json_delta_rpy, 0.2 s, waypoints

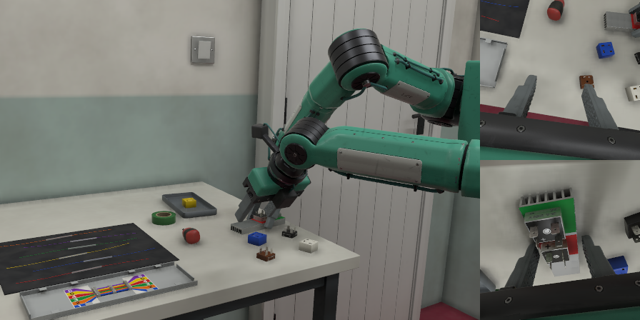R 481 -466 17, 45 6 -89, -15 99 0, 56. L 657 -235 128, 2 -64 -76, -100 -3 0, 60. Camera 1206 557 427, -53 -82 -20, -84 53 3

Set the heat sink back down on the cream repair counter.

{"right": {"position": {"x": 0.0, "y": -0.1, "z": -0.2}, "rotation": {"roll": 0.0, "pitch": -0.3, "yaw": 0.0}, "grip": 0.59}, "left": {"position": {"x": 0.1, "y": 0.0, "z": 0.0}}}
